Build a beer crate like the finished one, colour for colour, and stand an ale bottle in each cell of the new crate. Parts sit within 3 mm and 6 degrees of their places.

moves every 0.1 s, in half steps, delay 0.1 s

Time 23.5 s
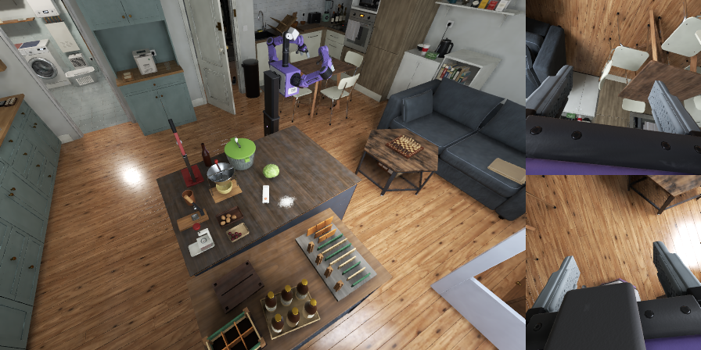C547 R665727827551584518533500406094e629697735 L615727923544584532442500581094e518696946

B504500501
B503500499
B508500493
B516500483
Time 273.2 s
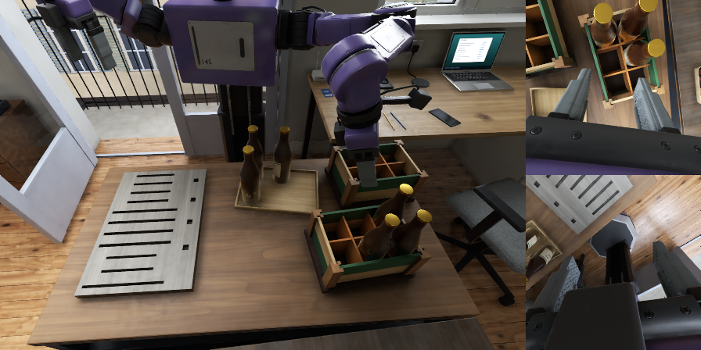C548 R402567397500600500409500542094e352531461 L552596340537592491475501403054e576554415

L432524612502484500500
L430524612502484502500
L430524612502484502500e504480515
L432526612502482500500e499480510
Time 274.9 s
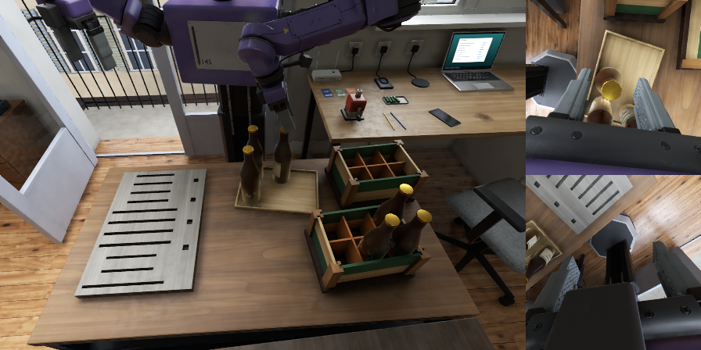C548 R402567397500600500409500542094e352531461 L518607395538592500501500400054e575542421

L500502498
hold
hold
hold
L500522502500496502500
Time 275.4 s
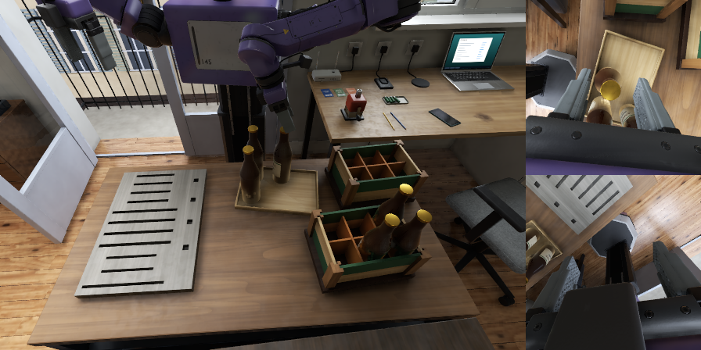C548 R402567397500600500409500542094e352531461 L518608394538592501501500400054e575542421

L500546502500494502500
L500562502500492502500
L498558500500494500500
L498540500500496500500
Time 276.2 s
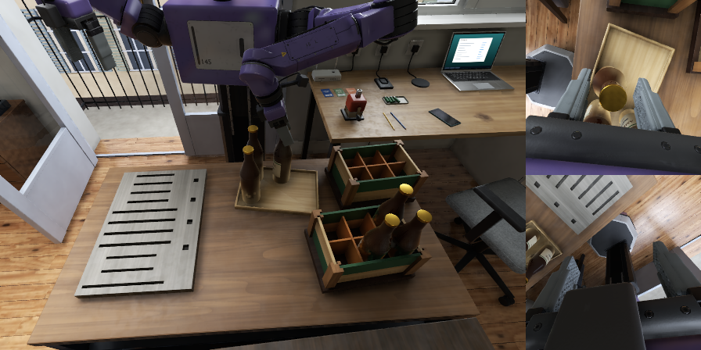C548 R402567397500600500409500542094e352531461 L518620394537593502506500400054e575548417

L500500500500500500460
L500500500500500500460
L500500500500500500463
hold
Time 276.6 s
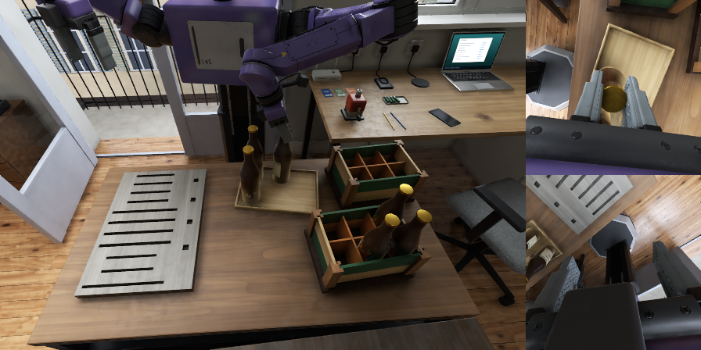C548 R402567397500600500409500542094e352531461 L518620394537593502506500400028e575548417

L500496500
L500480500
L500458500
L500426498
L503404492
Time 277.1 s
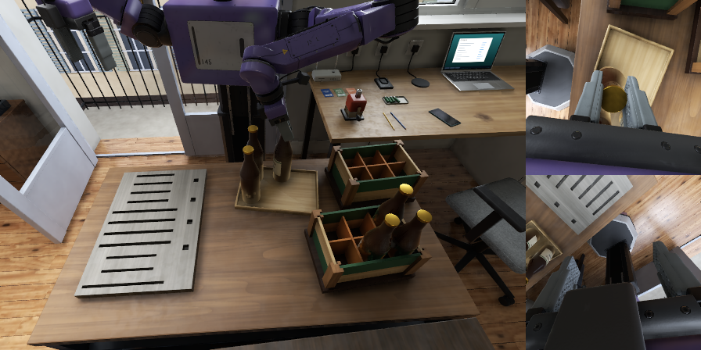C548 R402567397500600500409500542094e352531461 L518617394537593503506501400028e575546418

L518394474498498500500e508462533
L535404452
L552424430498496500500
L564444416498496500500
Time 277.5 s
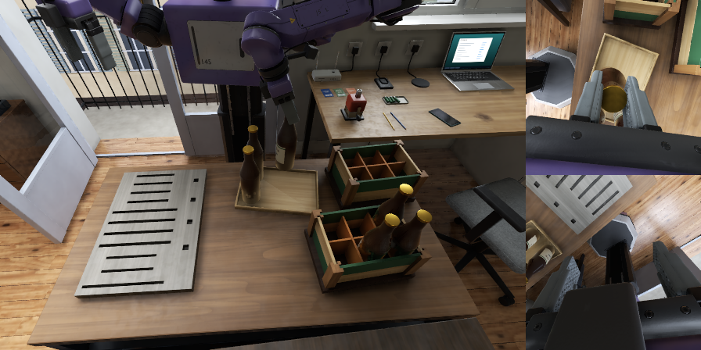C548 R402567397500600500409500542094e352531461 L521599390537593503506501400028e576540424

L569460410498496500500
L571466409498496500500
L571470409498496500500e502518488
L571472409500496498500e496518481
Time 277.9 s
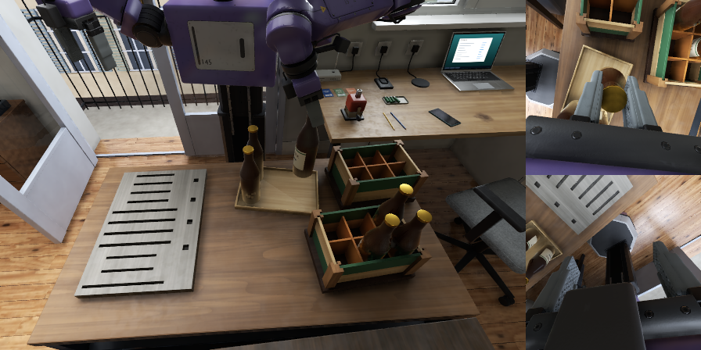C548 R402567397500600500409500542094e352531461 L533591374537593504509501400028e578540425

L571474409500496498500
L571474409498496498500
L571474409498496500500
L571476409498496500500
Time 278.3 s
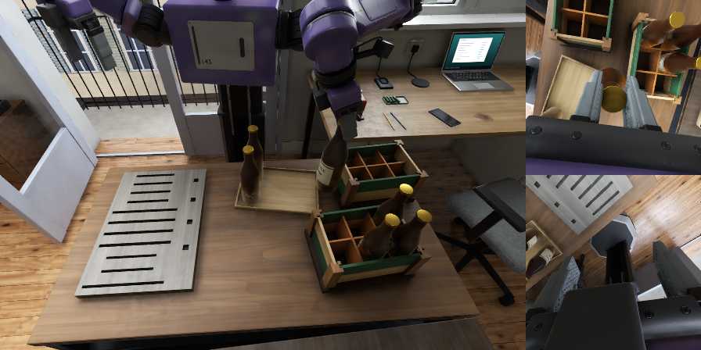C548 R402567397500600500409500542094e352531461 L546586357537593506512501401028e576543421

L569486410498496500500
L564502418498496498500e464534455
L547516438
L529526462
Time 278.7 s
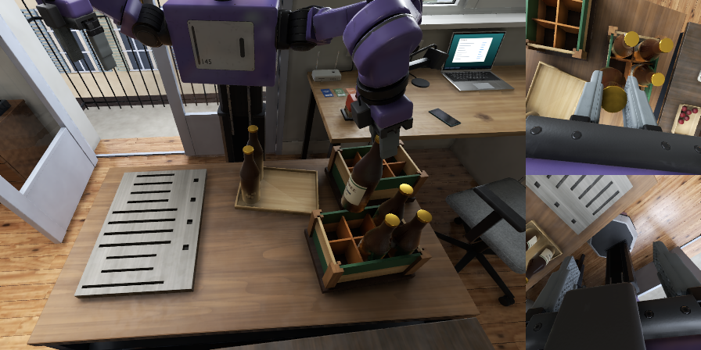C548 R402567397500600500409500542094e352531461 L559584340537593506515500401028e570546414

L512522484
L503514496500500500500
hold
L498500502
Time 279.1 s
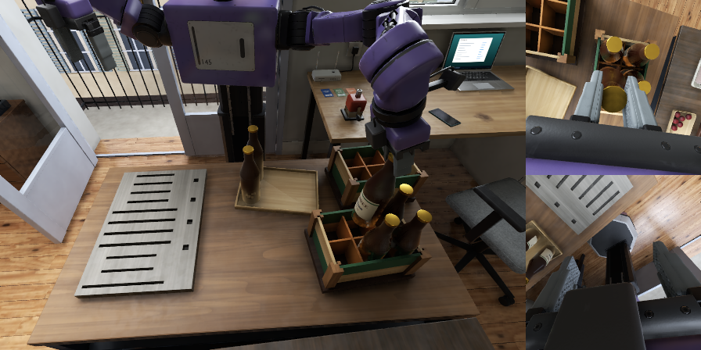C548 R402567397500600500409500542094e352531461 L564588335537593506515500401028e568551411

hold
hold
hold
hold
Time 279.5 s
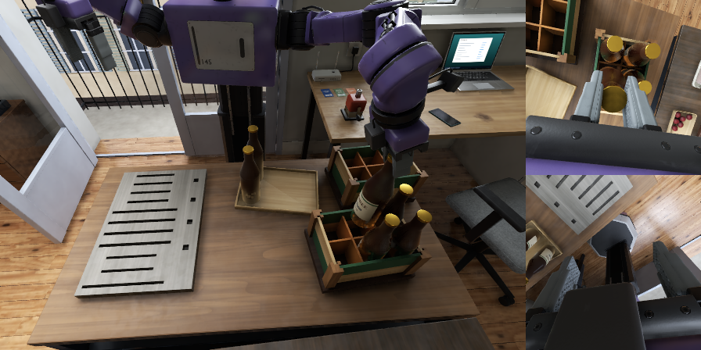C548 R402567397500600500409500542094e352531461 L563589335537593506516500401028e568551411

L500496502
L500496502
L500496502
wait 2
L499504504500500498500
L499510506
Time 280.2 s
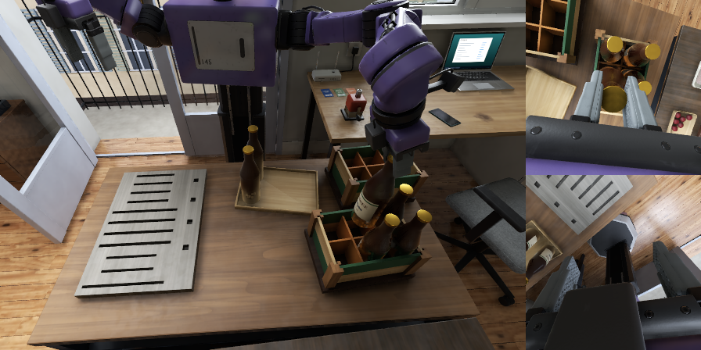C548 R402567397500600500409500542094e352531461 L564589335537593506516500401028e568551411

L499514506
L499514504
L500520502
L500526502
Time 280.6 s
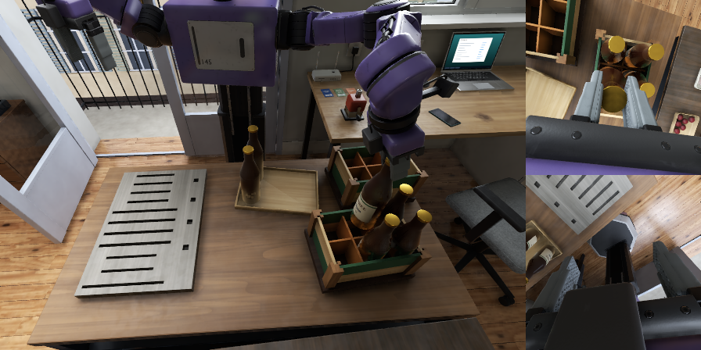C548 R402567397500600500409500542094e352531461 L564592336538592506516500401028e569552411

L498532502
L498530502
L498520502
hold
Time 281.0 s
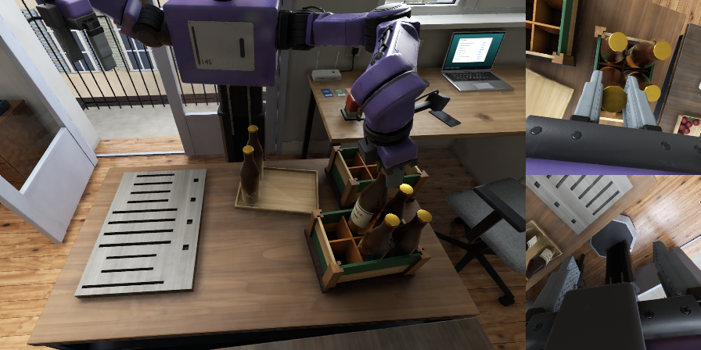C548 R402567397500600500409500542094e352531461 L564598336538592506516500401028e571554411

hold
hold
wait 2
L500512500
L500530500
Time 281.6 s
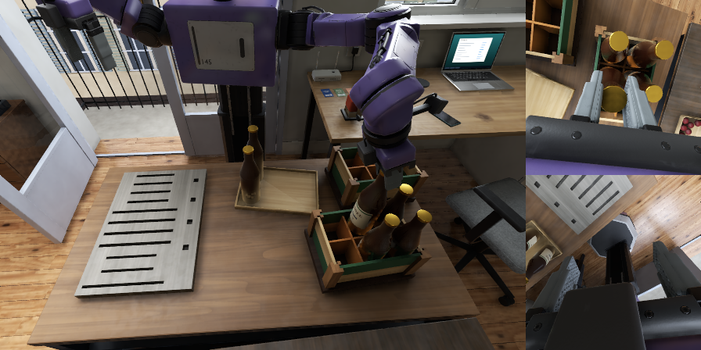C548 R402567397500600500409500542094e352531461 L564599336538592506516501401028e571554411

L500552500e507528495
L500564500e507532495
L498566500e505532495
L498556500
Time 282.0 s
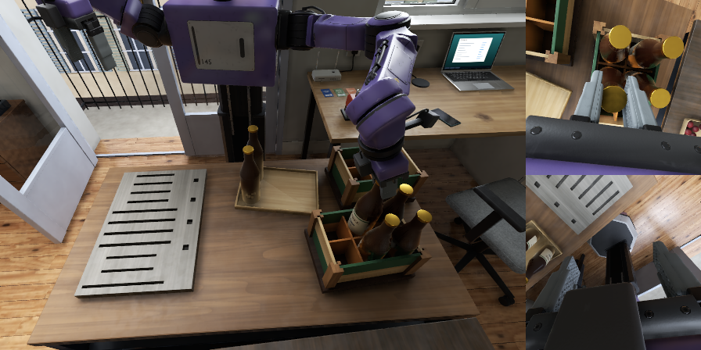C548 R402567397500600500409500542094e352531461 L564608335538592506516500401028e572559411

L498536502
L499520504500500500516
L499506504
L500504502
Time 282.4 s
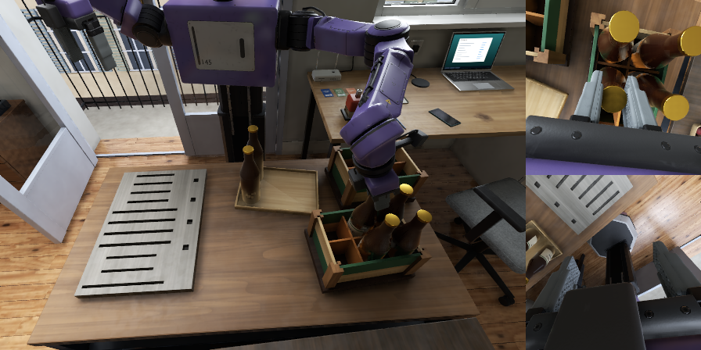C548 R402567397500600500409500542094e352531461 L564616335538592506516500401035e573562410

hold
hold
hold
hold
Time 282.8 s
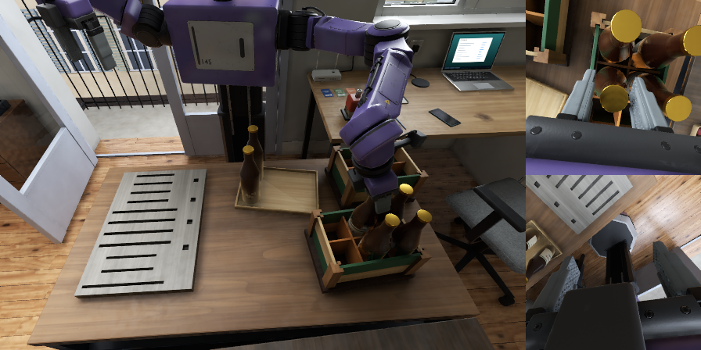C548 R402567397500600500409500542094e352531461 L564617335538592506516500401044e573562410

hold
hold
L500480500
L498458500
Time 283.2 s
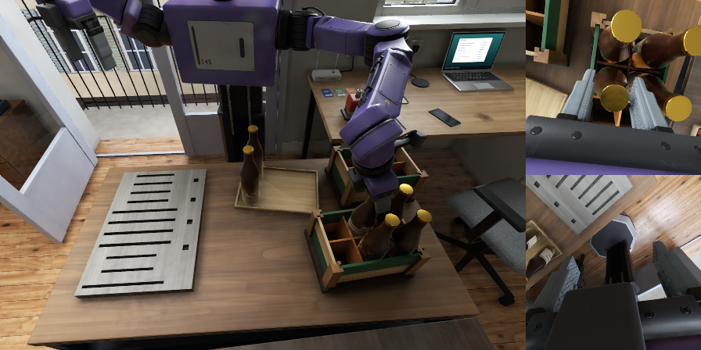C548 R402567397500600500409500542094e352531461 L564616335538592506516500401044e573562410

L494426503
L483410510500500500510e490460503
L454424526500502500500e493462505
L424458542e497470508
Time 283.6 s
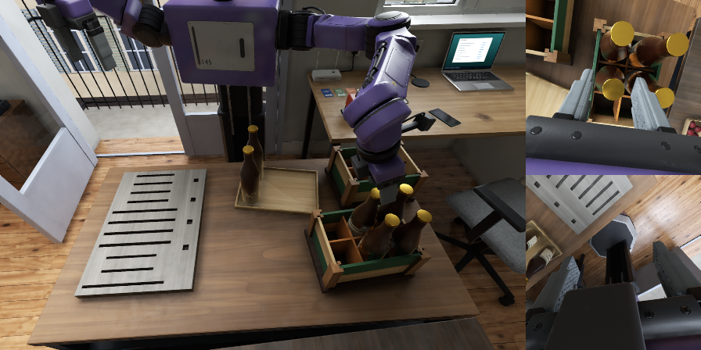C548 R402567397500600500409500542094e352531461 L563605336538592506516500401054e572557411

L404488554502504500500e497474508
L398500555502504500500e492476503
L397506557502506500500e486476500
L395508558e480476497
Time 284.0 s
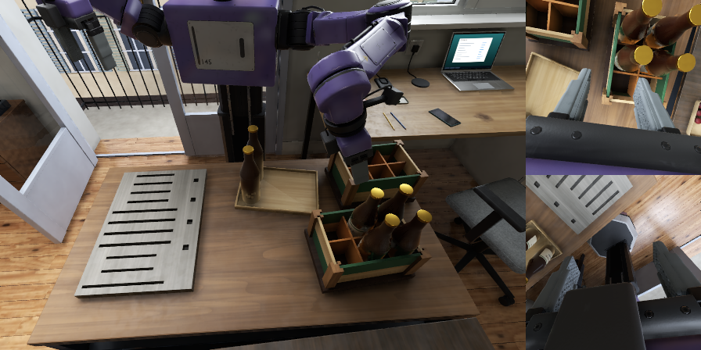C548 R402567397500600500409500542094e352531461 L547600344538592505513500401054e571552412

L395508560500504500500e473476492
L395506558502504500500e469476492
L393508558502506502500e461476487
L393508558e455478486
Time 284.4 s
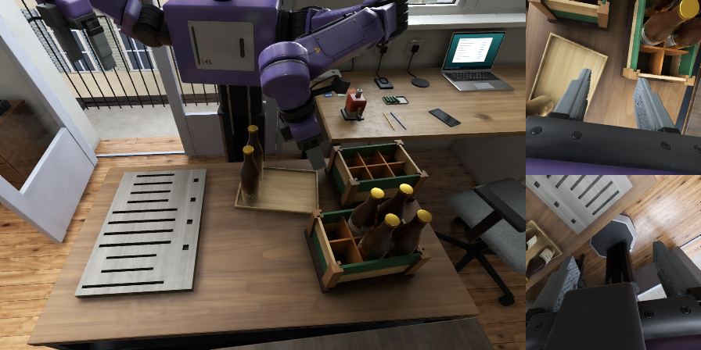C548 R402567397500600500409500542094e352531461 L527601355539592504510500401054e566547411

L393508558500504502500e452478485
L395508558500504502500e446480485
L397508557500506502500e442480484
L404512554e442488484
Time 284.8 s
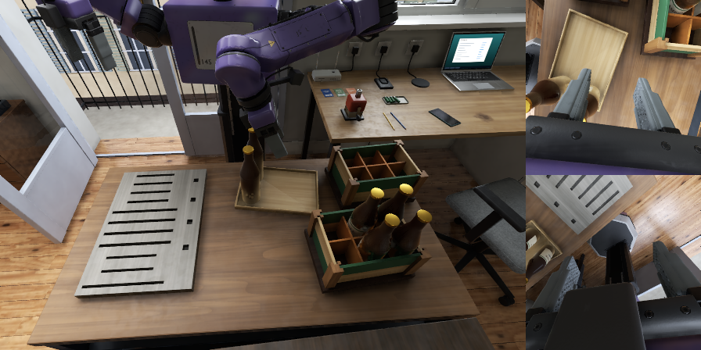C548 R402567397500600500409500542094e352531461 L507602366538592503507500400054e557543409

L430522541502504500500
L458532525
L485526510
L498514502
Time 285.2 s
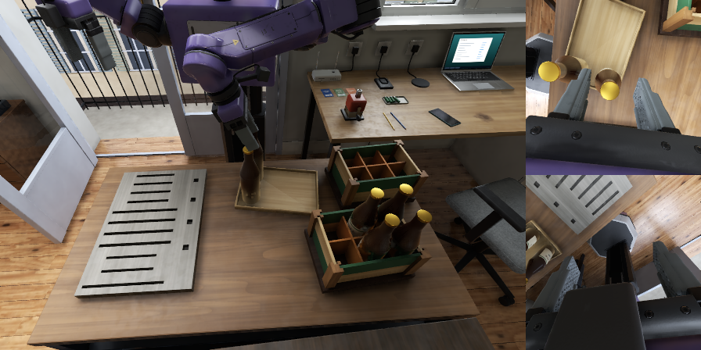C548 R402567397500600500409500542094e352531461 L493606374539592502504500400054e548542406

hold
hold
hold
hold
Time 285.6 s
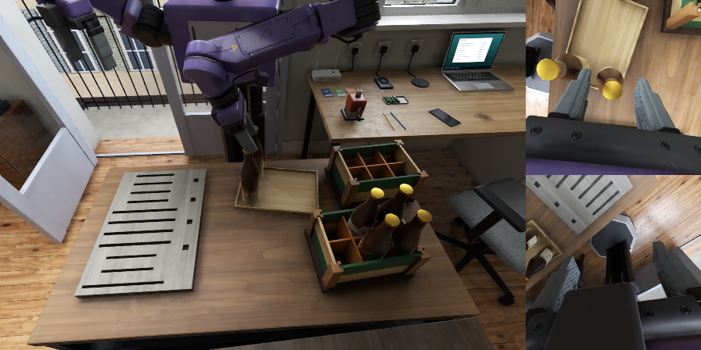C548 R402567397500600500409500542094e352531461 L493608374538592502504501400054e548542405

hold
L500500498
hold
L500500498
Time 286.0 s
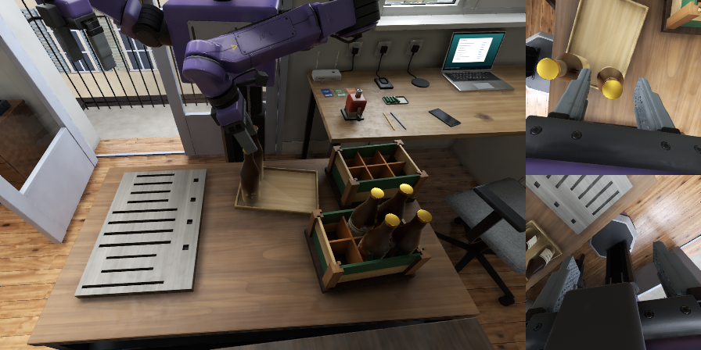C548 R402567397500600500409500542094e352531461 L493608374538592502504501400054e548542405

hold
hold
hold
L500526500500498500500
L500550500498498502500
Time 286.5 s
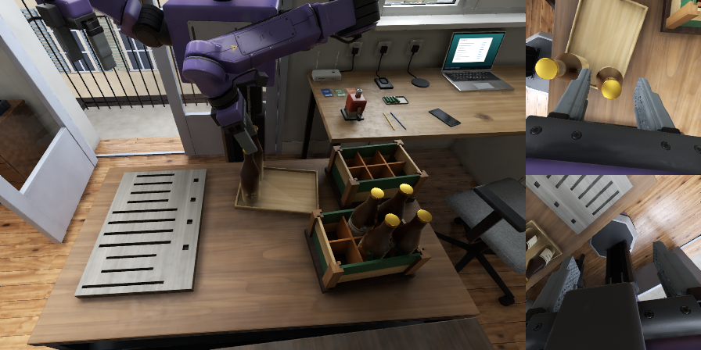C548 R402567397500600500409500542094e352531461 L493608374538592502504501400054e548542405

L500564500498498502500
L500558498498498502500e502534486
L500540500e502530488
L500522500e501516494
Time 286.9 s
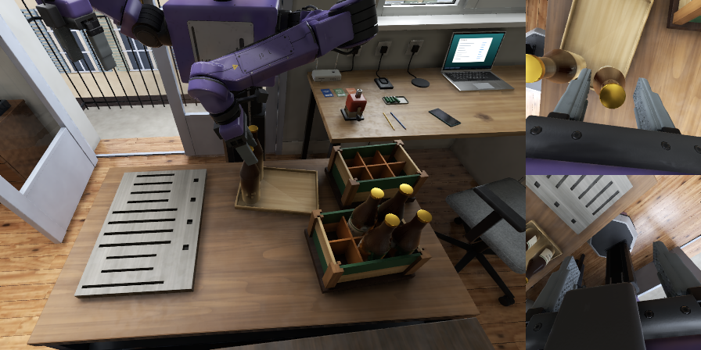C548 R402567397500600500409500542094e352531461 L493619374537593502506500400054e548547403

Le500504498
hold
hold
L502500500500500500460
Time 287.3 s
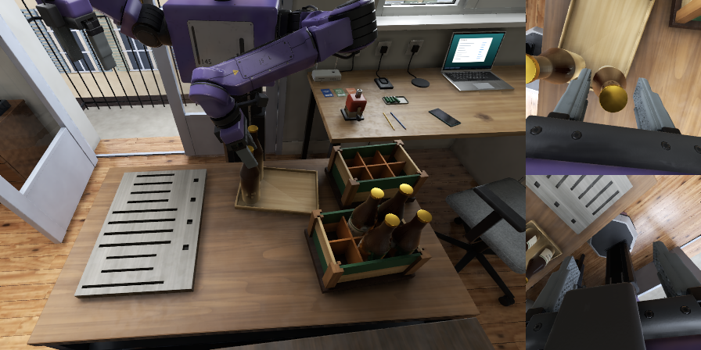C548 R402567397500600500409500542094e352531461 L493620374537593502506500400054e548549402

L502500500500500500460
L500500500500500500460
L500498500500500500472
L500496500
L500478500
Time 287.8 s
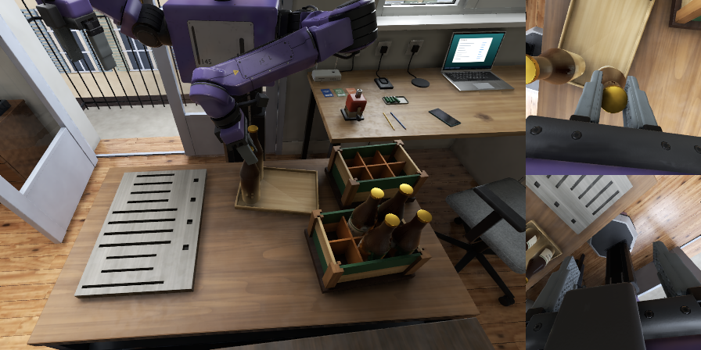C548 R402567397500600500409500542094e352531461 L493620374537593502506500400028e548549402

L500456500
L500422500e500460518
L503398496e501450524
L517386482498504500500e506452527
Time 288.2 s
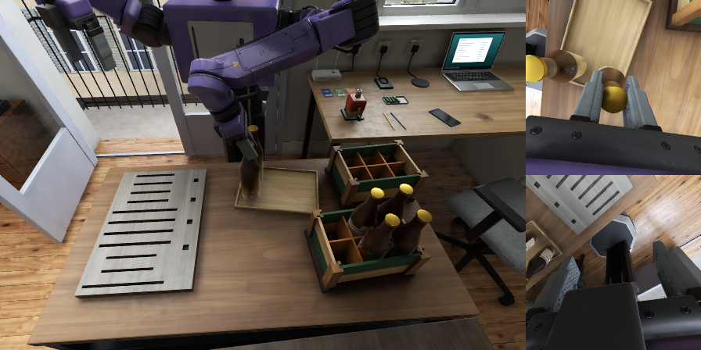C548 R402567396500600500409500542094e352531461 L493614373537593502506500400028e548545404

L535394462498508500500
L556420441498512500500
L571444425500514500500
L580460416500516498500
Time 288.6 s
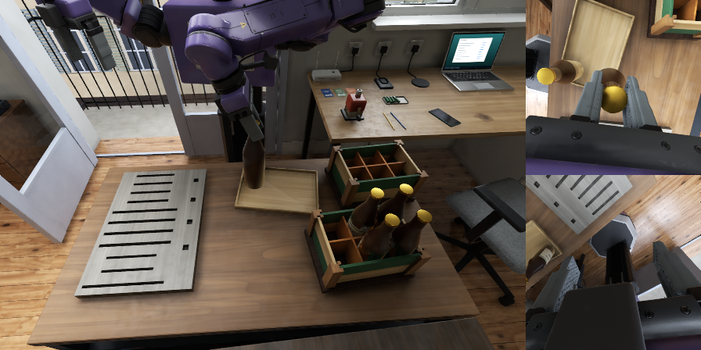C548 R402567397500600500409500542094e352531461 L498595367537593500502500400028e551538409

L582466414500518498500e531528496
L582466414498518500500
L580466416500518500500
L580466416500518500500
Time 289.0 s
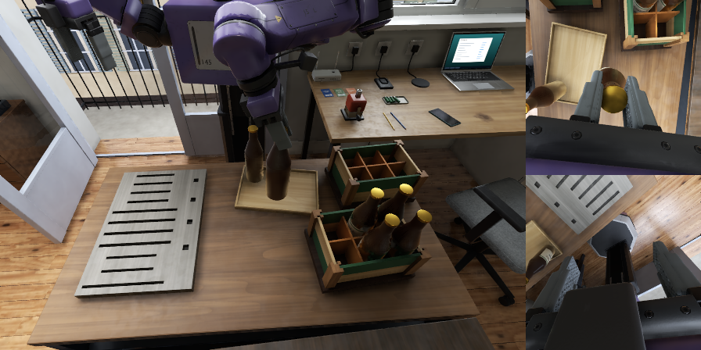C548 R402567397500600500409500542094e352531461 L514588351537593497491500400028e556542408

L580466416500518500500
L580466414498518500500
L580464414498518500500e485534480
L580466416498518500500e473532476
